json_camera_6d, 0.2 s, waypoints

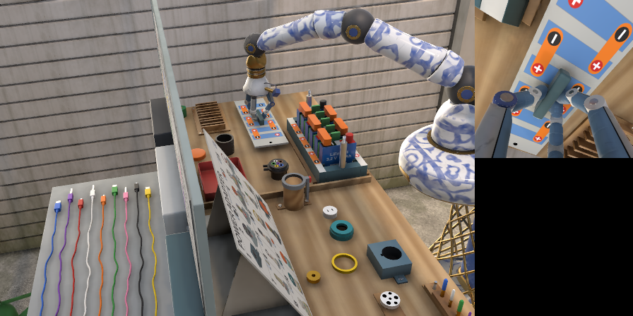R 69 -143 1683, 5 84 54, -98 16 -15, 9, tips 0 -18 146, 6 8 144, -6 8 143. Base. Camera 838, -5 -84 -54
{"arm": {"position": [0.069, -0.143, 1.683], "rotation": [0.209, 0.521, -0.828, -0.977, 0.156, -0.149], "gripper": 0.009, "thumb": [0.000, -0.018, 0.146], "index": [0.006, 0.008, 0.144], "middle": [-0.006, 0.008, 0.143]}, "base": [0.000, 0.000, 0.000]}

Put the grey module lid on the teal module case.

{"arm": {"position": [0.072, -0.167, 1.638], "rotation": [0.201, 0.522, -0.829, -0.978, 0.151, -0.142], "gripper": 0.019, "thumb": [0.000, 0.013, 0.126], "index": [-0.012, -0.016, 0.125], "middle": [0.009, -0.016, 0.126]}, "base": [0.000, 0.000, 0.000]}
